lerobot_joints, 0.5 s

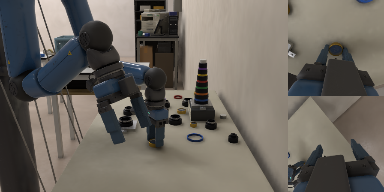R joints 30 -8 132 0 -100 0, 395 -399 207, 36 -21 -91, -50 -87 0, 94. L joints -38 16 73 0 -89 71, 437 -62 20, -1 0 -100, 54 -84 0, 47. Torso joints 760. Base. Camera 468 -1015 480, -7 95 -30, 100 7 -1
{"right_j1.pos": 30.2, "right_j2.pos": -7.7, "right_j3.pos": 132.3, "right_j4.pos": 0.0, "right_j5.pos": -99.7, "right_j6.pos": -0.2, "right_grip.pos": 100, "left_j1.pos": -37.7, "left_j2.pos": 16.0, "left_j3.pos": 72.9, "left_j4.pos": 0.3, "left_j5.pos": -89.1, "left_j6.pos": 70.6, "left_grip.pos": 50, "t1.pos": 760.3, "forward.pos": 0.0, "left.pos": 0.0, "turn_left.pos": 0.0}

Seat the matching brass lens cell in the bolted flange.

{"right_j1.pos": 30.2, "right_j2.pos": -7.8, "right_j3.pos": 132.4, "right_j4.pos": 0.1, "right_j5.pos": -99.7, "right_j6.pos": -0.2, "right_grip.pos": 100, "left_j1.pos": -37.6, "left_j2.pos": 14.7, "left_j3.pos": 76.8, "left_j4.pos": 0.3, "left_j5.pos": -91.7, "left_j6.pos": 72.0, "left_grip.pos": 37, "t1.pos": 760.3, "forward.pos": 0.1, "left.pos": -0.1, "turn_left.pos": 0.0}
